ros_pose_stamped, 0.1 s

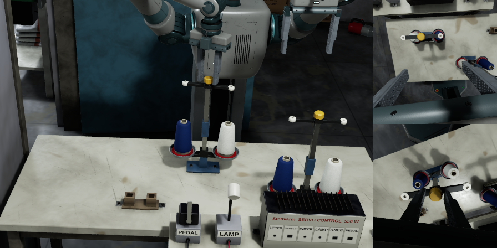R 498 -145 362, 0 0 -100, 54 84 0, 44. L 658 121 537, 0 0 -100, 0 -100 0, 128. Base. Camera 2170 -398 1169, -86 10 -50, 9 100 4
right_pose: {position: {x: 0.4985, y: -0.1451, z: 0.3619}, orientation: {x: -0.280, y: -0.960, z: -0.001, w: 0.000}}
right_gripper: {position: 0.0440}
left_pose: {position: {x: 0.6583, y: 0.1213, z: 0.5372}, orientation: {x: -1.000, y: 0.000, z: 0.001, w: 0.002}}
left_gripper: {position: 0.1280}
base: {forward: 0.0000, left: 0.0000, turn_left: 0.000}

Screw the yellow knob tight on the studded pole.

right_pose: {position: {x: 0.4980, y: -0.1441, z: 0.3622}, orientation: {x: 0.009, y: -1.000, z: -0.001, w: 0.001}}
left_pose: {position: {x: 0.6568, y: 0.1227, z: 0.5379}, orientation: {x: -1.000, y: 0.000, z: 0.001, w: 0.001}}
base: {forward: -0.0001, left: 0.0001, turn_left: 0.000}
